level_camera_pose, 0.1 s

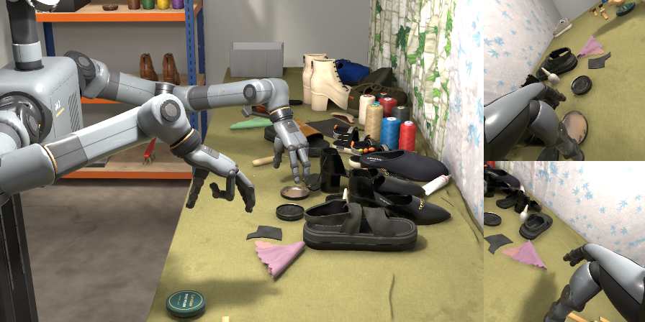R -56 607 1295, 0 100 0, 100 0 -6, 96, tips 17 -13 122, 29 106 124, 6 107 125, -13 40 67. L 114 727 1750, -1 100 1, -53 -1 85, 96, tips 17 10 123, 29 -103 125, 6 -104 125, -13 -40 67. Camera 1538, -1 37 93, 100 2 0
R486652574500600500600500494096t500500500i500500500m500500500r500500500 L528682687499600501447499585096t500500500i500500500m500500500r500500500

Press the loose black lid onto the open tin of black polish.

L531687686499600501452499588096t500499500
